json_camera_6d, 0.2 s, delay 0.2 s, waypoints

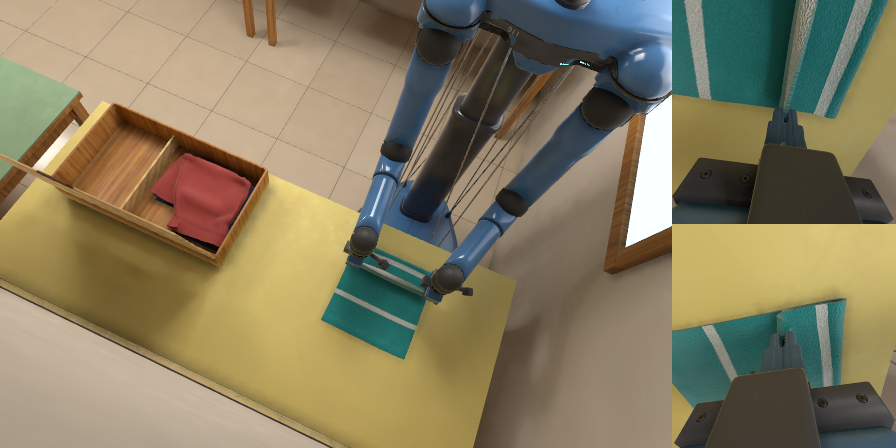R 65 118 1408, -7 33 94, 40 -85 33, 5. L 302 224 1388, -7 33 94, 42 -85 33, 3. Base. Camera 1403, 9 -38 -92
{"right": {"position": [0.065, 0.118, 1.408], "rotation": [-0.912, -0.403, 0.076, 0.404, -0.854, 0.327], "gripper": 0.005}, "left": {"position": [0.302, 0.224, 1.388], "rotation": [-0.906, -0.415, 0.080, 0.417, -0.848, 0.328], "gripper": 0.003}, "base": [0.000, 0.000, 0.000]}

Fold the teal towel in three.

{"right": {"position": [0.053, 0.146, 1.437], "rotation": [-0.912, -0.403, 0.075, 0.409, -0.883, 0.231], "gripper": 0.000}, "left": {"position": [0.292, 0.253, 1.417], "rotation": [-0.910, -0.407, 0.083, 0.415, -0.880, 0.231], "gripper": 0.000}, "base": [0.000, 0.000, 0.000]}
